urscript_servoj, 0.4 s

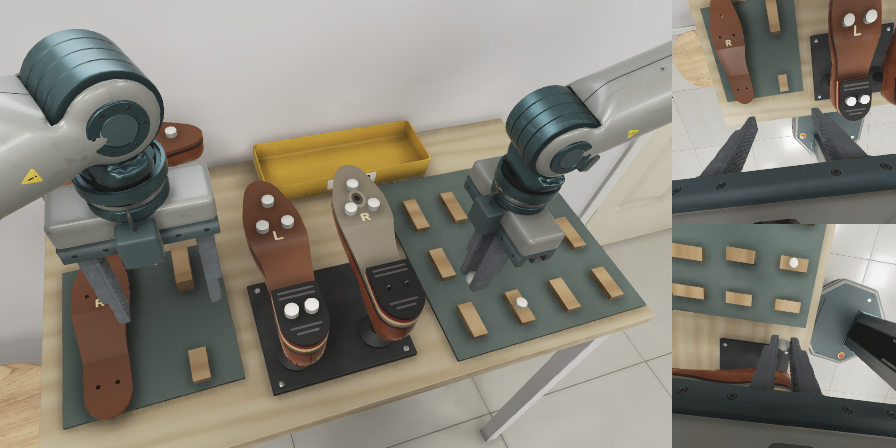R joints 126 17 -111 124 -65 65 -4, 421 -19 164, 0 0 -100, -99 -17 0, 17. L joints 149 72 -119 132 -59 99 -112, 368 373 257, 0 -1 -100, 18 -98 1, 83. Torso joints 603. Base. Camera 77 268 736, 61 -14 -78, -14 -99 7
servoj([2.1920, 0.2915, -1.9330, 2.1657, -1.1315, 1.1316, -0.0779]) # right
rq_move(221) # right
servoj([2.5961, 1.2550, -2.0809, 2.3048, -1.0339, 1.7269, -1.9499]) # left
rq_move(89) # left
set_torso([0.603])
set_base([0.000, 0.000, 0.0000])

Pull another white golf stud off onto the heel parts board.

servoj([2.0670, 0.3144, -2.0960, 2.2548, -1.3944, 1.0130, 0.0208]) # right
rq_move(255) # right
servoj([2.5959, 1.2554, -2.0814, 2.3067, -1.0347, 1.7267, -1.9486]) # left
